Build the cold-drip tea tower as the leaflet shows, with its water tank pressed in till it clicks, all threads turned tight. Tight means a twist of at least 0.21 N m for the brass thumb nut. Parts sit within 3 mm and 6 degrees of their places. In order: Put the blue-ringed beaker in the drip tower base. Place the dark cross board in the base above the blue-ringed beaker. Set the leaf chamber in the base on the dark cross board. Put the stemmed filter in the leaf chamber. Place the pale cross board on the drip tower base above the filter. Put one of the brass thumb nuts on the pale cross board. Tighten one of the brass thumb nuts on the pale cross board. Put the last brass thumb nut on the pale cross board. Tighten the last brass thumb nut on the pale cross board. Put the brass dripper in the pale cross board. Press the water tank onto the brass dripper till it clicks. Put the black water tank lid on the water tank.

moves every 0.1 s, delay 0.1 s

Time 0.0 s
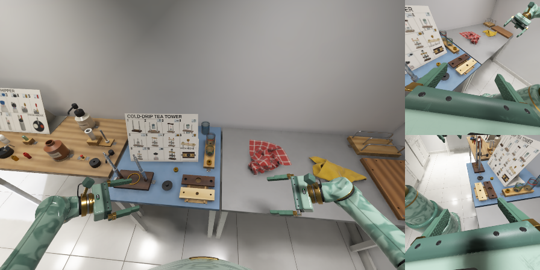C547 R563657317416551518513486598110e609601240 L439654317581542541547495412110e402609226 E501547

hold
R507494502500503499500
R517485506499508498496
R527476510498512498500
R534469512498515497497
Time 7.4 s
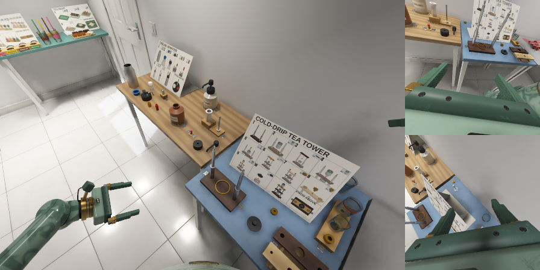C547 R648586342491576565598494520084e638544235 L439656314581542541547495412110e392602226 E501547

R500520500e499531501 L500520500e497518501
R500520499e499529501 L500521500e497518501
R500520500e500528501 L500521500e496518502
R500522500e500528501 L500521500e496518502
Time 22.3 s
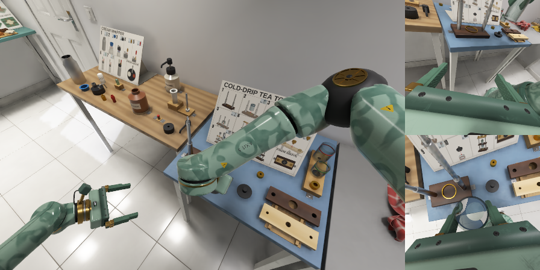C548 R513626317528586542584500445057e559543306 L439654310581542540546495411110e385596225 E502548

hold
R495505509
R488511519
R482517528
R479520535
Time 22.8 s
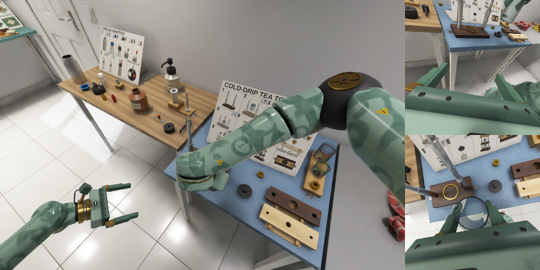C547 R512628320528586542584500445057e557545306 L439654310581542540546495411110e385596225 E502548

R479520540
R481519541
R486518538501499501500
R492516534501498501500
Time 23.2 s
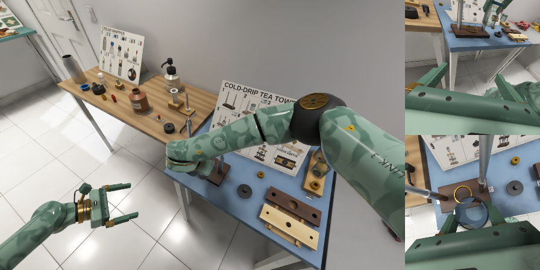C548 R503637337529587541583499445057e549554304 L440654310581542540546495411110e385596225 E502548

R497513526
R500509519501498501500
R501504510
hold
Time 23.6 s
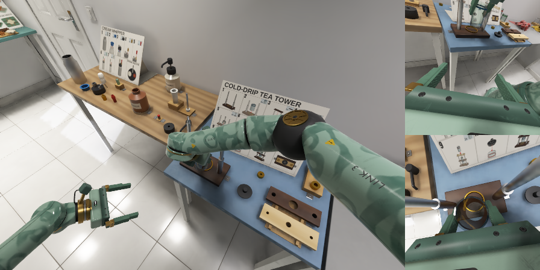C548 R501643348527587542584500446057e545560302 L439654310581542540546495411110e385596225 E502548

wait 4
R500500499
hold
hold
hold
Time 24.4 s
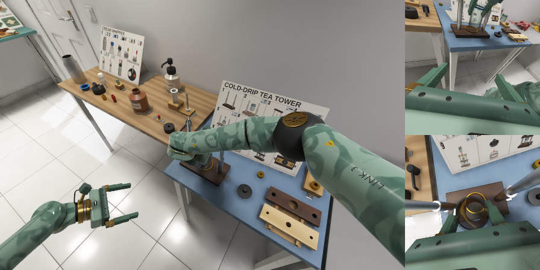C548 R501644349526586543585500447057e545560302 L440654310581542540546495411110e385596225 E502548

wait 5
R506501505
R510503511
R511506512
R509508510
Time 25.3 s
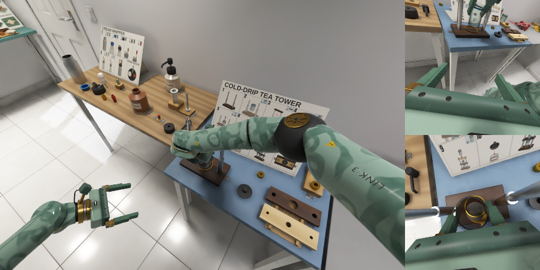C548 R503645352526587543585500447057e546561302 L439654310581542540546495411110e385596225 E502548

R505508505
R502507501
R500504500
R500501500
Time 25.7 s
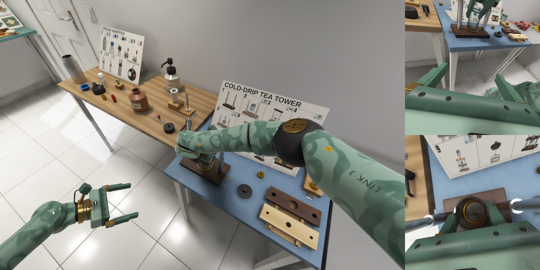C548 R505648354526586543585500447057e546564301 L440654310581542540546495411110e385596225 E502548

hold
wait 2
R500500500
R500502500
hold
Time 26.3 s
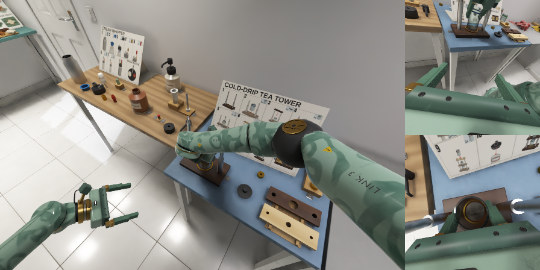C548 R505649354526586543585500447057e546564301 L439654310581542540546495411110e385596225 E502548

R500502499
R500502499
R500503500
R500502500
